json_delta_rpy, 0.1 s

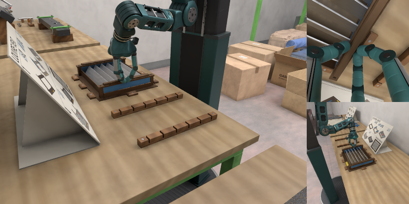R 256 -70 60, -3 3 -100, 27 96 3, 9, tips 0 -24 153, 6 4 152, -6 4 152. Base. Camera 794 558 399, -66 -59 -47, -67 74 1

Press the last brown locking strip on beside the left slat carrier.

{"arm": {"grip": 0.00}}
